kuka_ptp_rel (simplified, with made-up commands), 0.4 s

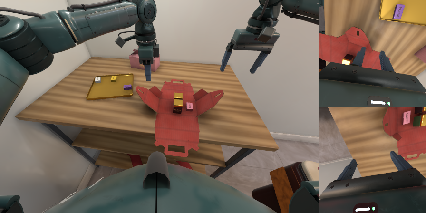R joints 117 48 -103 82 -74 99 -138, 509 -303 963, 0 -1 -100, 15 99 -1, 98. L joints 104 11 -93 65 102 -95 -35, 542 37 921, 1 -1 -100, 100 2 1, 42. Torso joints 249. Base. Head -1 46. Camera 110 -1 1177, 69 -1 -72, -2 -100 0

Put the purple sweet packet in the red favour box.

R: PTP_REL {A1 0.02, A2 -0.04, A3 0.01, A4 -0.05, A5 0.01, A6 0.04, A7 -0.01}
L: PTP_REL {A1 -0.70, A2 6.15, A3 -1.83, A4 -6.19, A5 -1.29, A6 -0.42, A7 -8.64}
